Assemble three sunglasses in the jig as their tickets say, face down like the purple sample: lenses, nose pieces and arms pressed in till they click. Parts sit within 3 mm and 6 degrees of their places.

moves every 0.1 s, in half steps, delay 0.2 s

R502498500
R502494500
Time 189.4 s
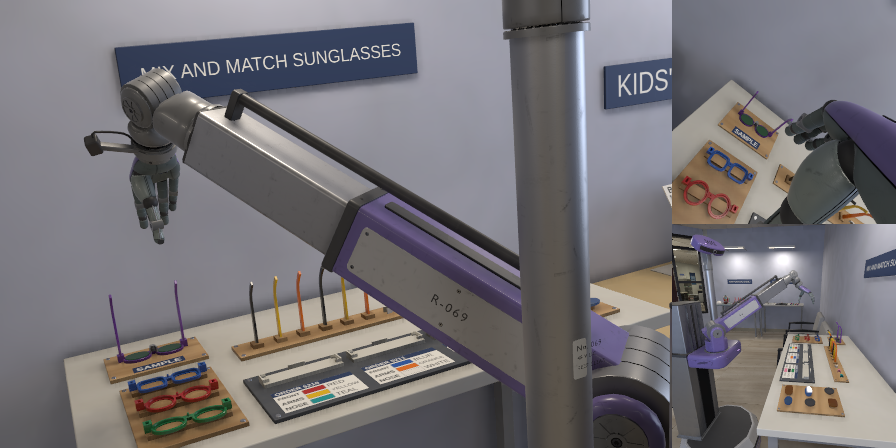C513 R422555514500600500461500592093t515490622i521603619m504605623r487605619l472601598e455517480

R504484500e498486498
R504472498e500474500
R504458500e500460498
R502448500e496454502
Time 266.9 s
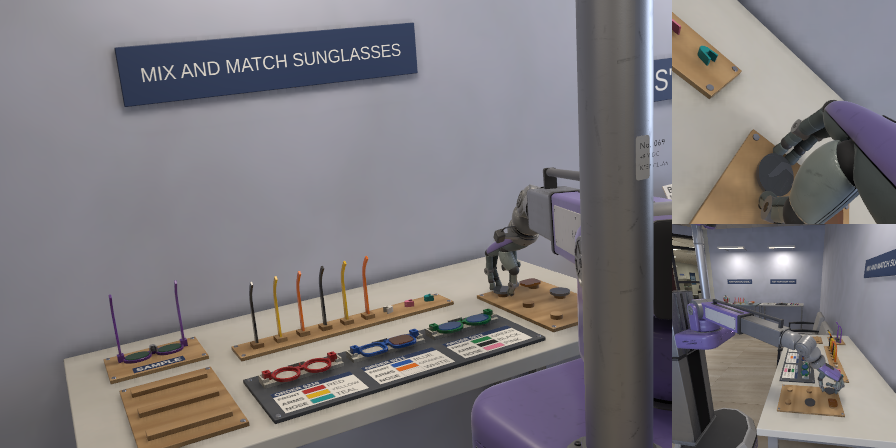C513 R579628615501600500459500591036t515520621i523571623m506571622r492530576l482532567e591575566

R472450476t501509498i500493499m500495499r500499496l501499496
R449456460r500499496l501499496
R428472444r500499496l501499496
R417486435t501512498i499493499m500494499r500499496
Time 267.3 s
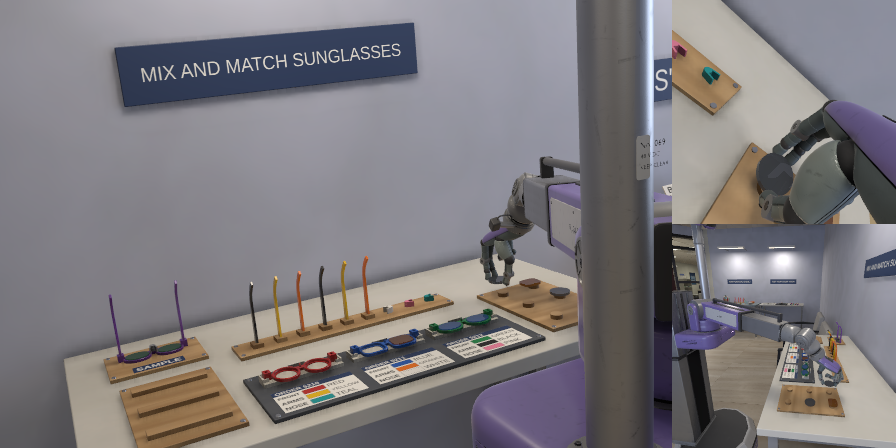C513 R573620610501600500459500591036t515520621i524571623m506570623r492529571l484530562e586567561

R413494433t501514497i499492499r500499496l500500498
R411496433t501515497m500495499r500499496
R411498433i498491499r500500496l500501499
R411498431m500494498l500501499
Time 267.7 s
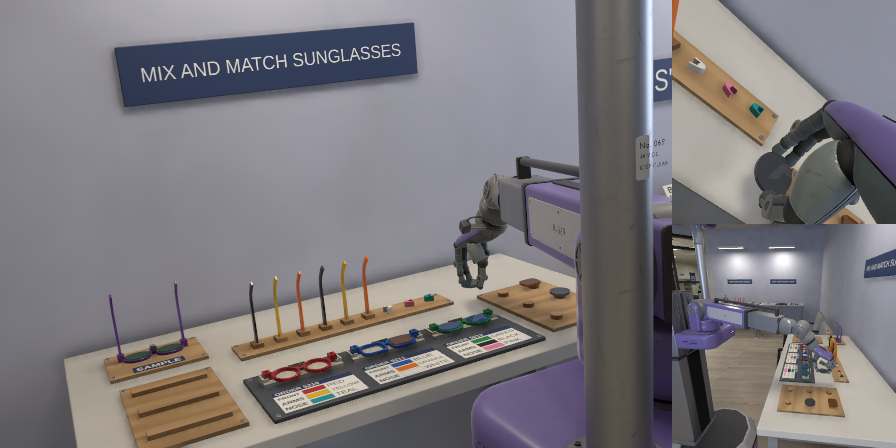C513 R553618595501600501459500591035t515521621i525571623m506569623r492528567l483530558e571566548

R411496431
R411496431
R413496433t502514497r500501497
R413496435
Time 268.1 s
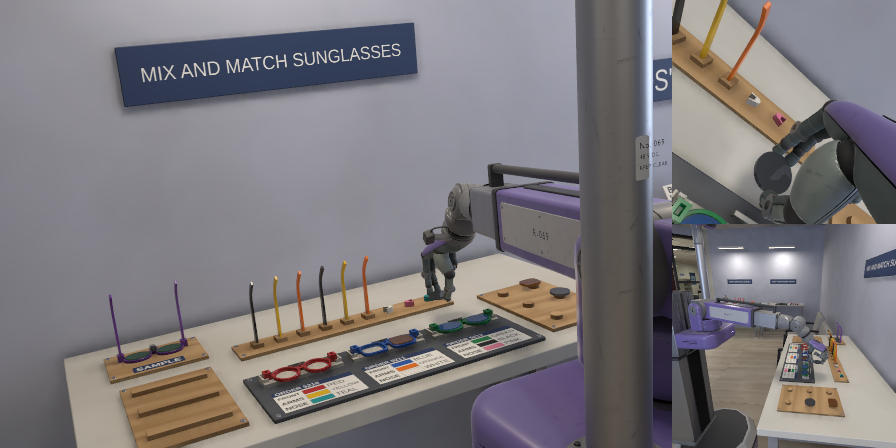C513 R536618583501600501459500591035t515521622i524571623m506569623r492528565l483531557e556565534

R413496435
R413498433
R413498433
R413496433
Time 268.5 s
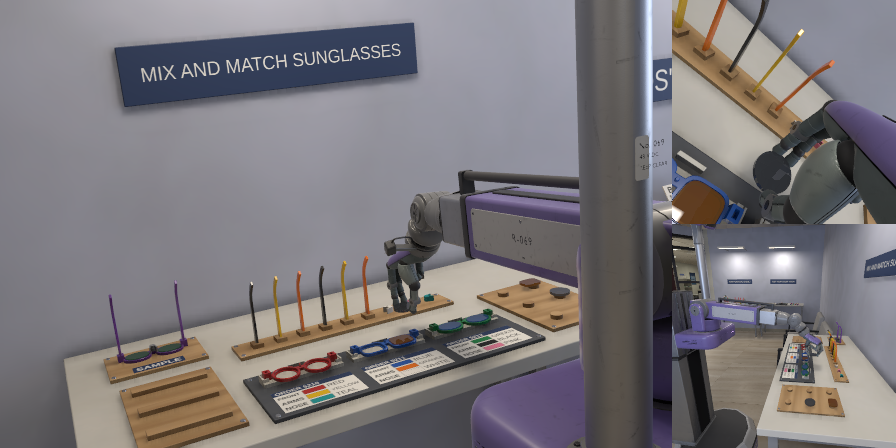C513 R517617570501600501459500591034t515521622i524571623m506568622r492529564l483531557e541565522

R415496433
R415496433
R413498433
R413498433
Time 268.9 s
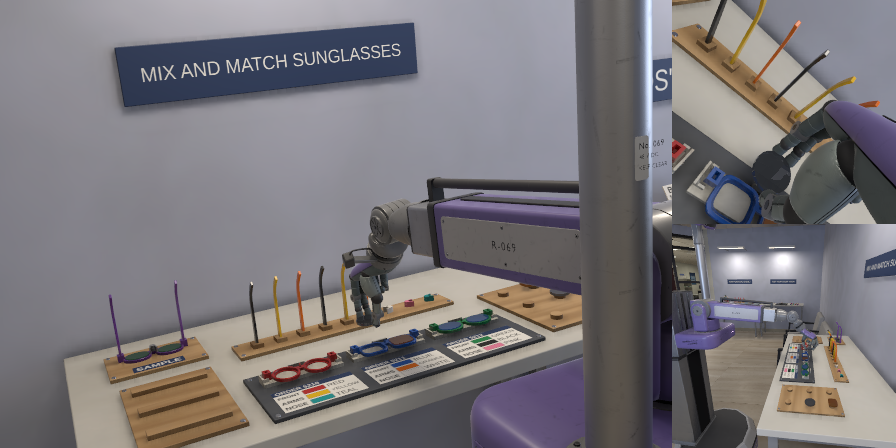C513 R499617556501600501459500591034t515521622i524571623m506568622r492529564l483531557e526565510

R419504437
R430512446i499489498m500497499
R451530462
R476540478
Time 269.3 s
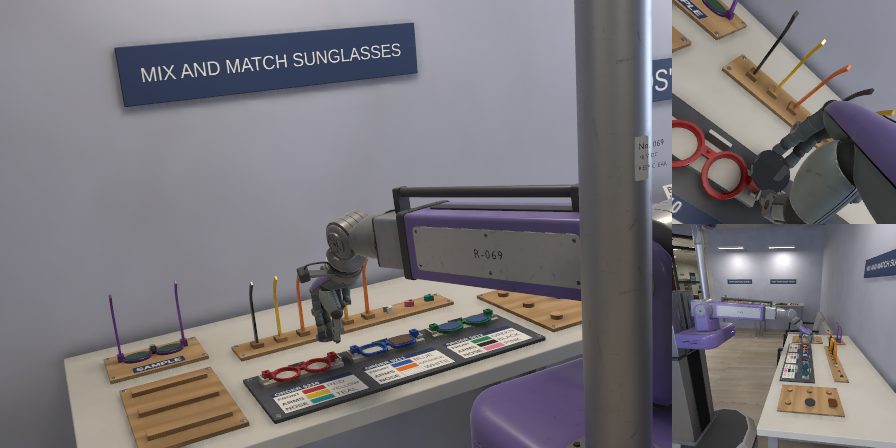C513 R481618543501600501459500591032t515522621i524572623m506566622r492529564l483531557e512566500

R493530491t502510498i499491498m500501500
R500510498t502509498
Rt502508499i499492499
R502496500500500502500t502505499i499493499
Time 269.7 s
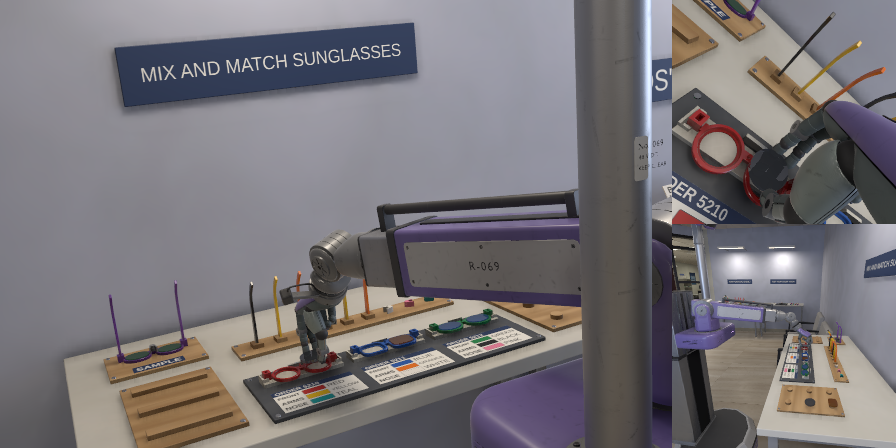C513 R477624540501600501459500591033t515522622i524571623m506567622r492529564l483531557e509571498

Rt502503499i499494499r499500499l501500502
R504498500t501504499r499500500
R512502503496500502500l501500503
R518506505492498501500t501506499r500501500
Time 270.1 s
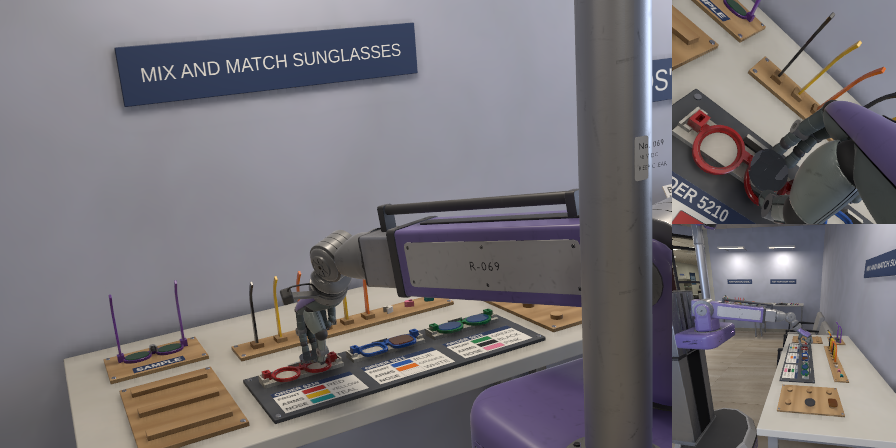C513 R477624540500600500459500591034t515520622i524571623m506567622r492529565l483531557e509570498

R514510505
R506510502498500500500
R504506500
hold
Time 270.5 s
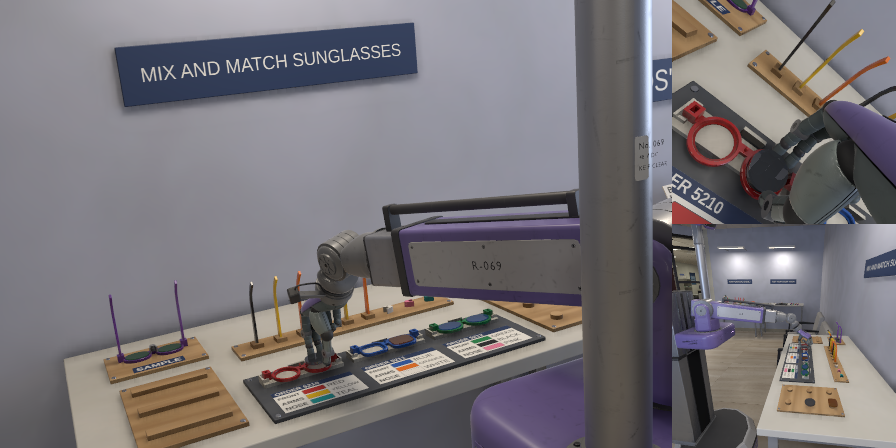C513 R479626541500600497458503591034t515520622i524571623m506567622r492530566l483531559e511572500

R502500498r499500499
Rt501508499r499500498
Rt501507499r500500498l501500500
R502500500t500502500i500498500r500500499l501500500
Rt500499500i499500500r501500500l500500501
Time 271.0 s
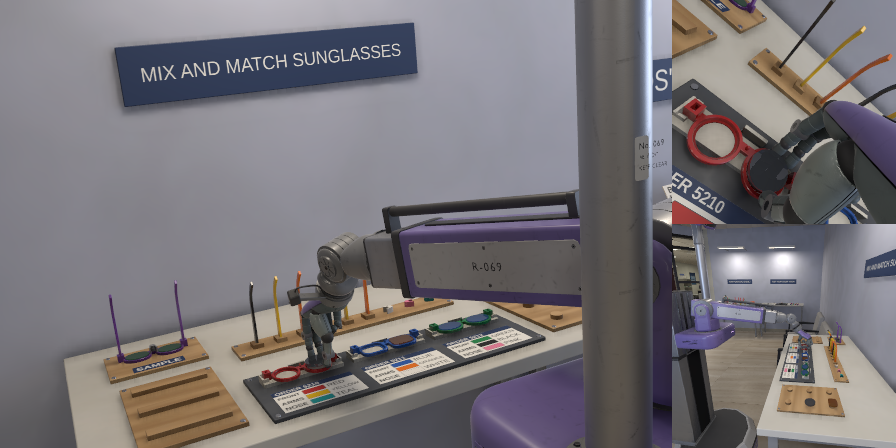C513 R480626541500600497459503591033t515521622i524571623m506567621r492529566l483531559e511572500

Rt500499500i500501500m500501500l500500501
Rt500499500m500502500
Rt500499500i500501500m500503500r499500500
Rt500496500i500503500m500505501
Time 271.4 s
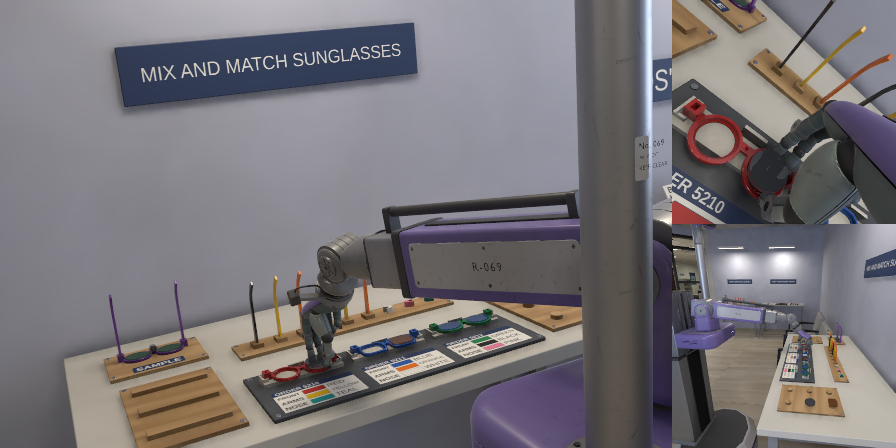C513 R480626541500600497459503591036t515519622i524572623m506567621r493529566l483531559e511572500

Ri500505500m500505501
Ri500505500m500503500
Rt501500500
R502496498t500501500m500504500r500500503l500500504
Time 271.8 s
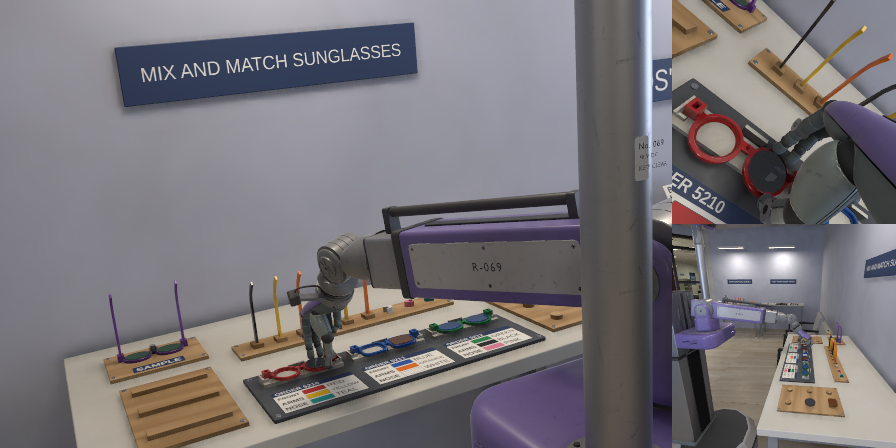C513 R480627541500600497459503591044t515516622i524576623m506572622r492529567l483531559e511572500

R501488486m500505501l500501506
R500482470504500500500t500501500r499500503l500500504
R500484456506502500500r499501503l500500505
R500490454504502500500m500501500r499501503l500500505
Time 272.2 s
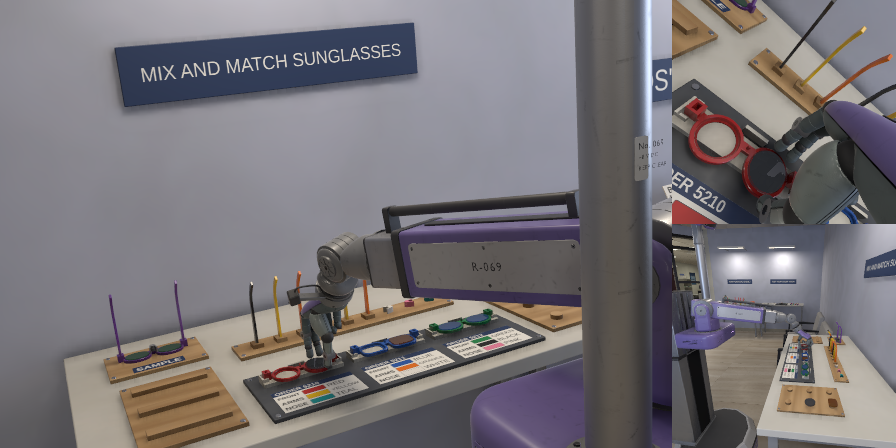C513 R479625538500600498458502591046t515516622i524578623m506577622r492529570l482531563e511571497

R500496470502500500500r500501503
R501498488r500501503
R502498498500500500500r500501503l501501502
Rl501501502
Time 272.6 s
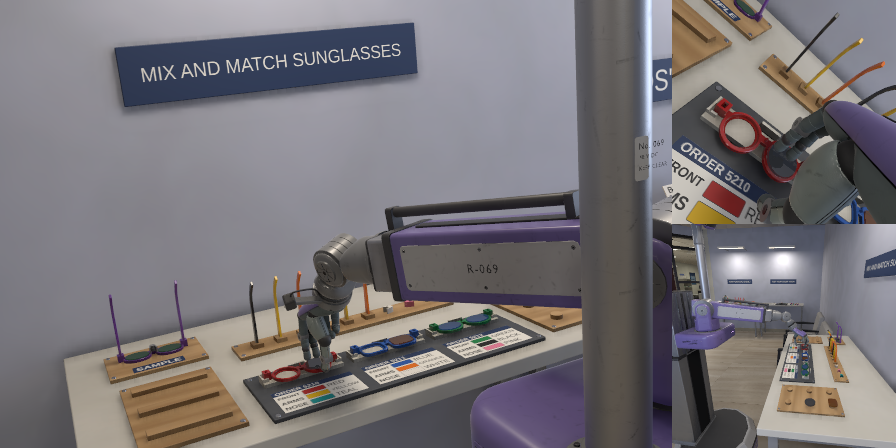C513 R479624532500600500459500591046t515517622i524578623m506578622r492531574l482531567e511570490

R502500500r500500502
R502506500l500501502
R500514500
R502516500500500498500
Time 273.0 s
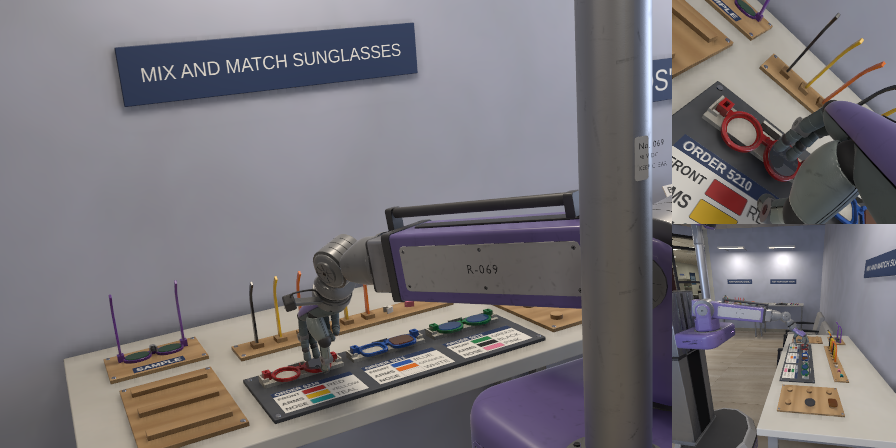C513 R479624532500600500459500591046t515517622i524578623m506578622r492531578l482531569e511571490

R502516500
R502520498m500501501
R502526498
Rm500502502
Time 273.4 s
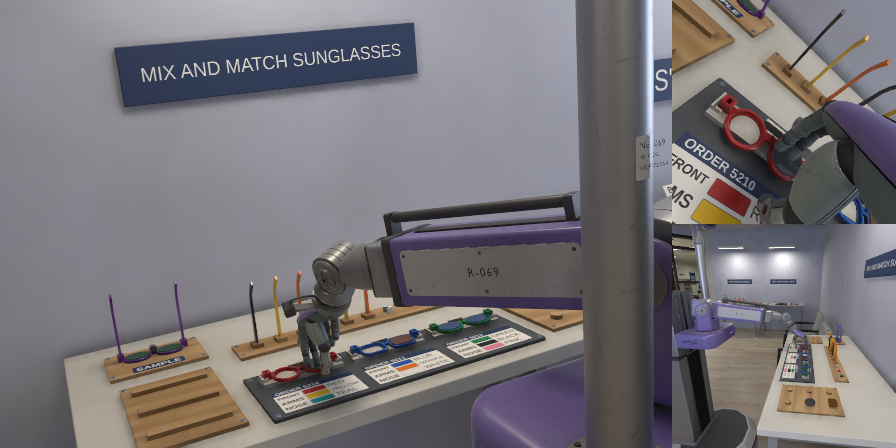C513 R479626532500600502459498591046t515517622i524578623m506577621r492531578l482532570e511572490

Ri499500500
R502524500
Rm500502502
R504518502t500498500i500502500m500505503
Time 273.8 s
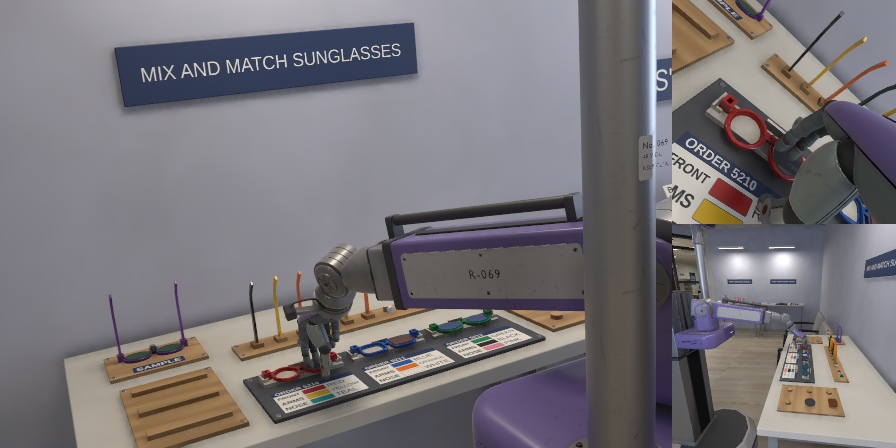C513 R479626532499600504459496591046t515517622i524578623m506577622r492531578l482532570e511573489

R511490507i500503500
R525460514m500506503
R554450530m500503501
R583460547m500499499
R596480560
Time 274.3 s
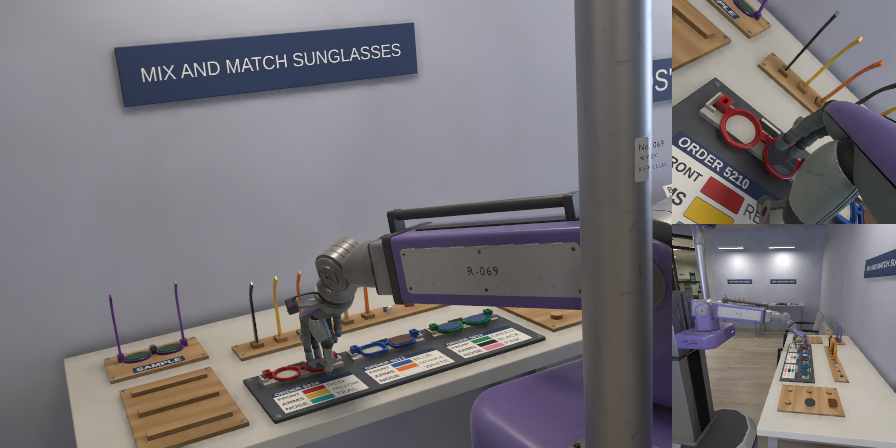C513 R482622534501600501459499591052t515515622i524581623m506583625r492531578l482532570e515567492

R595492564m500498499
R597498564i500499500m500499499
R600498558
R606498555
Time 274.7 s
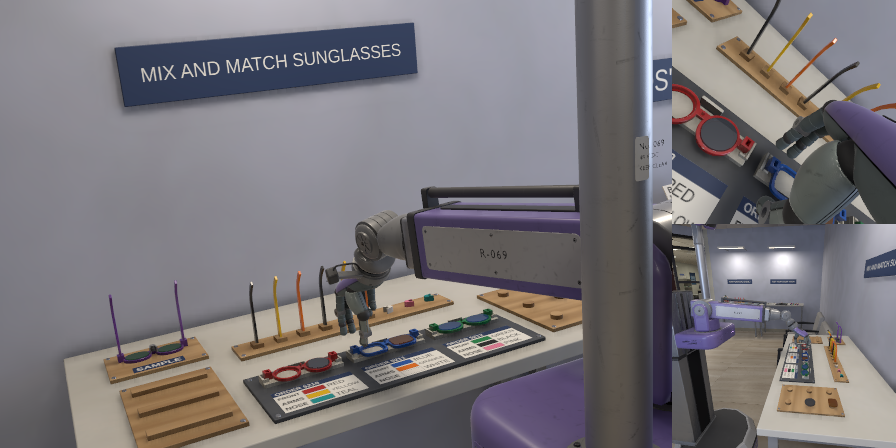C513 R501618546501600500459500591051t515515622i524581623m506581623r492531578l482532570e531565502

R604498549
R604498551
R602498554
R602498556
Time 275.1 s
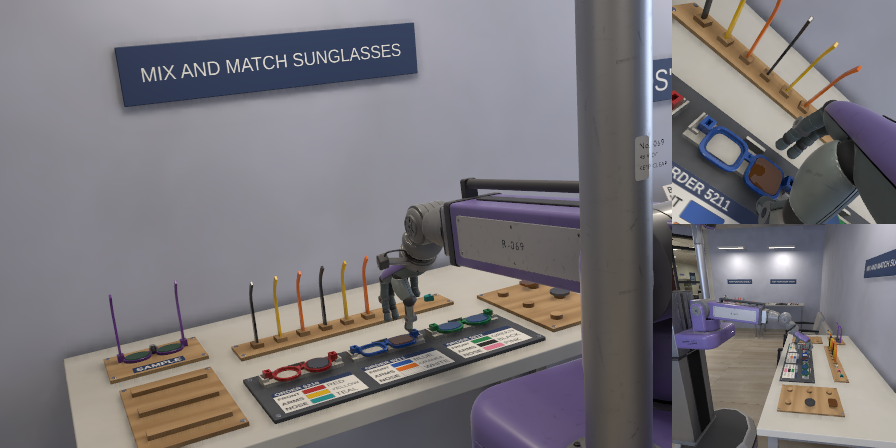C513 R522618557500600500459500591051t515515622i524580623m506580623r492531578l482532570e548565511

R598498556
R598498556
R600498556
R600498556
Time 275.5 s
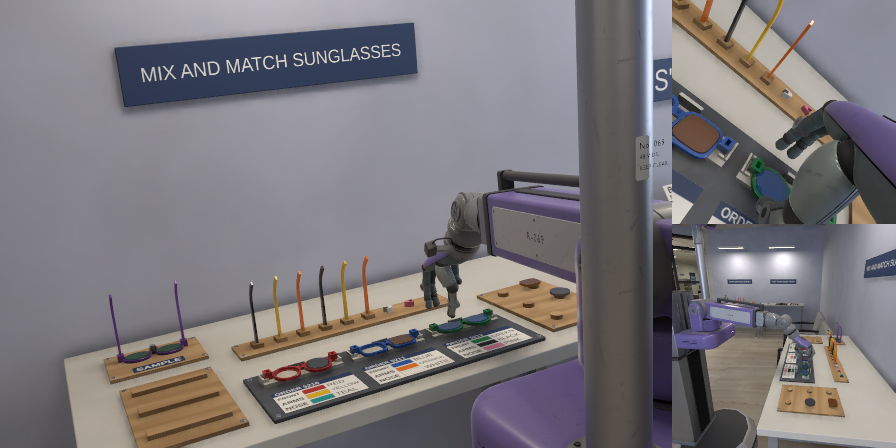C513 R543618568500600500459500591051t515515622i524580623m506580623r492531578l482532570e565565521

R600498556
R600498556
R600498556
R600496556
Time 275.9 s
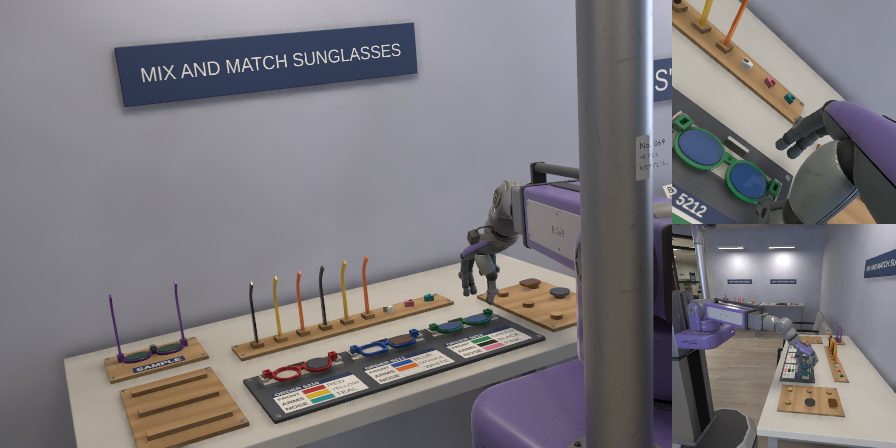C513 R564617580500600500459500591051t515515622i524580623m506580623r492531578l482532570e581565533

R598496556
R598498556
R598500556
R592502552
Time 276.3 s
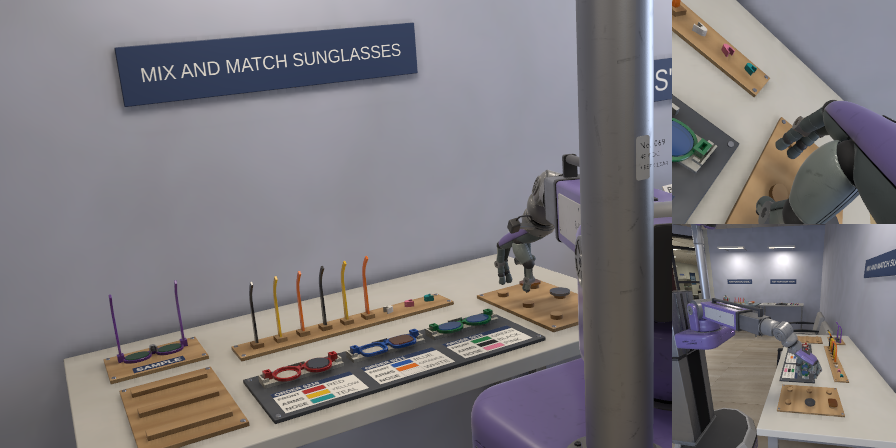C513 R585617592500600500459500591051t515515622i524580623m506580623r492531578l482532570e599565545

R583508547
R562524533
R537536519
R515526507
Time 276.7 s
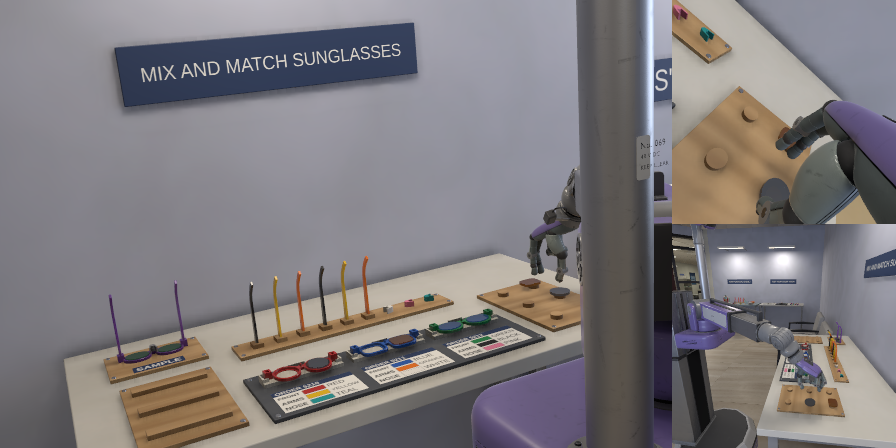C513 R604619603501600500459500591051t515515622i524580623m506580623r492531578l482532570e613567555

hold
R500500498
R500498498
R500500498
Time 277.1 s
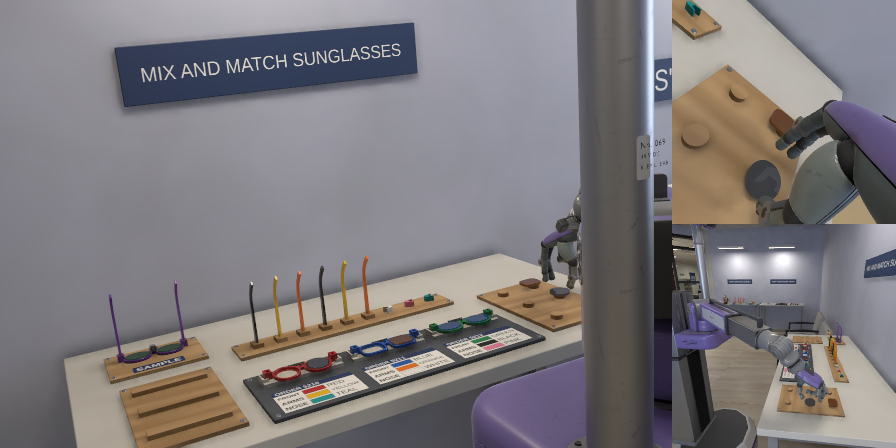C513 R607623604501600500459500591051t515515622i524580623m506580623r492531578l482532570e615570556

R500510498
R498522496502500502500
R498522496
R500518498
R500510498
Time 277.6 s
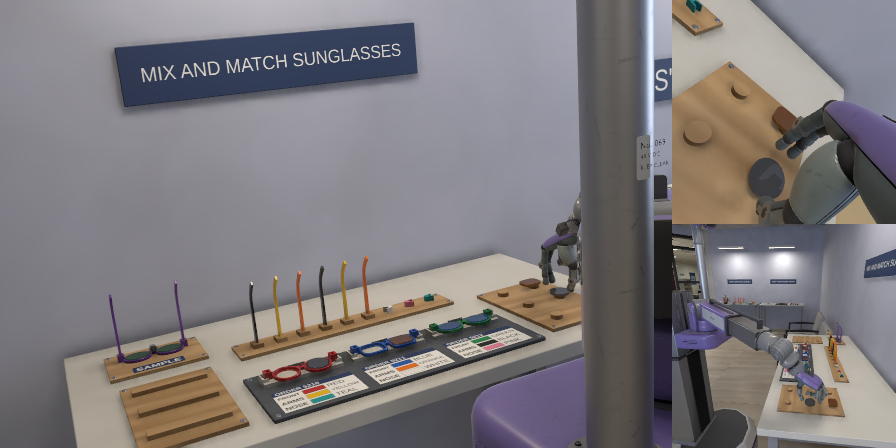C513 R607626604500600501459499591051t515515622i524580623m506580623r492531578l482532570e615574555

hold
hold
R500498500
Rt500501500i500498500m500499500
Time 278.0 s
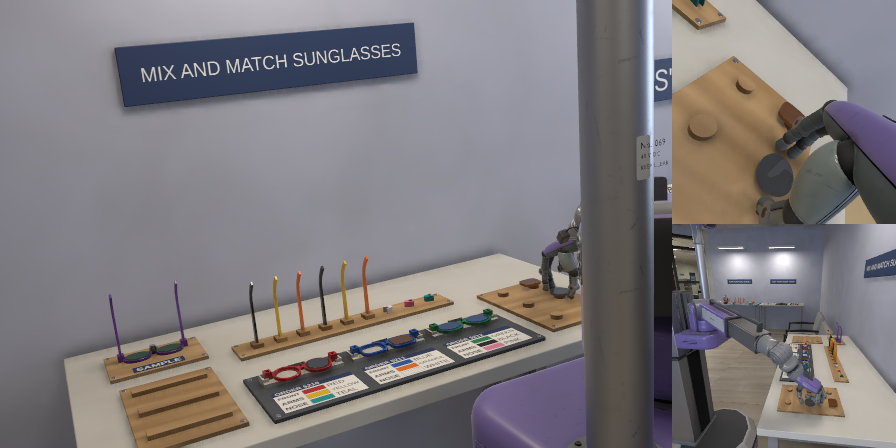C513 R607629604500600501459499591051t515515622i524580623m506580623r492531578l482532570e615575555

Rt500504500i500494500m500495500
Rt500508500i500491500m500492500
Rt500510500i500495500m500490500
Rt500508500i500495500m500495500
Rt500496500i500499500m501500500
Rt501501499i500496500m500498499r500500498l501500499
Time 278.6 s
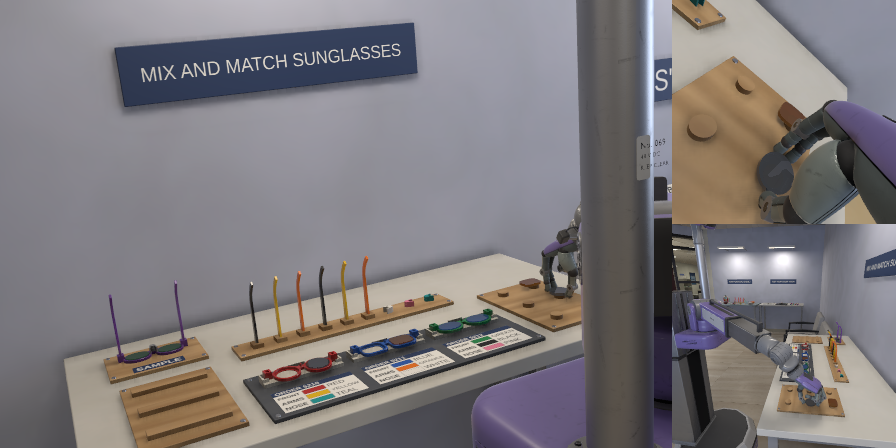C513 R607628604500600501459499591037t515521622i524574623m506572623r492531578l482532570e615575555

Rt501508497i499493499m500495498r500499496l501500497
R500496498t501514497i499493499m499493498l502499496
R498476498r500499496l502499496
R491456493t501515497i499491499m500492499r500499496l502499496
